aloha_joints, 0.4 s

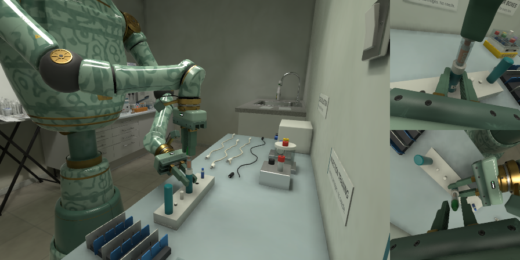R joints 49 -1 -60 65 77 -114 31, 462 5 166, 0 0 -100, -86 51 0, 24. L joints 32 15 -90 67 -45 -50 -51, 465 5 70, 87 -36 -34, -39 -92 0, 20. Torso joints 500. Base. Camera 729 -513 365, -42 88 -23, 90 43 1
[0.559, 0.253, -1.579, 1.170, -0.781, -0.877, -0.893, 0.19, 0.861, -0.017, -1.051, 1.128, 1.342, -1.990, 0.541, 0.22, 0.500, 0.000, 0.000, 0.000]

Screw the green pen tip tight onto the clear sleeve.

[0.559, 0.252, -1.579, 1.167, -0.784, -0.879, -0.892, 0.15, 0.899, 0.000, -1.117, 1.122, 1.388, -1.947, -0.376, 0.22, 0.500, 0.000, 0.000, 0.000]
